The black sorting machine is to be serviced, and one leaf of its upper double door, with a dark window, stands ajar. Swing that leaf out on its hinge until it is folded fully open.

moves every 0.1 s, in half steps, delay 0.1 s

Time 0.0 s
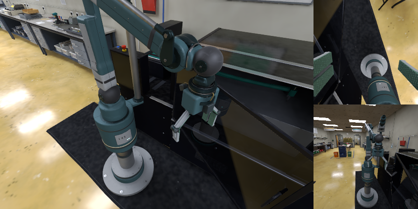C539 R540621352500600500415500448164e424495451

hold
R506492501
R514476499
R526460497
R536448494499502498500
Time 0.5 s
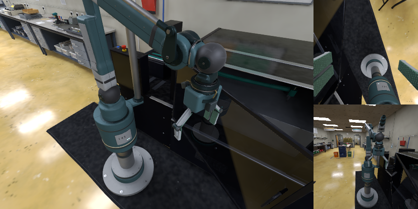C539 R542618352500600500415500448164e425495451

R546438494496504498500
R555430492496504498500
R565428491497504497500
R571432489496504495500
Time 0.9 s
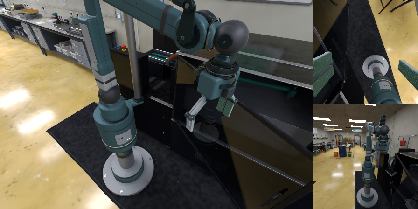C539 R553603351500600498413499450164e427495449

R578442488493506495500
R585450488493508495500
R591466488493508495500
R595482487492508493500
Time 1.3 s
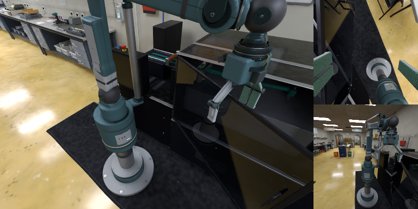C539 R571591348501600494411499455164e435496444

R598500485494506492500
R598514485494506492500
R590524487495506494500
R579532490496504495500
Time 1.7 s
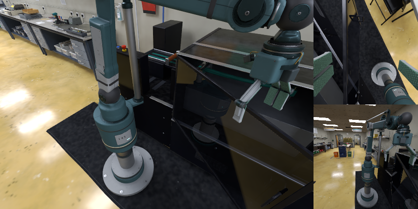C539 R592591345503599489409499460164e449498436

R564536490496502495500
R551534493
R535526495
R525520496
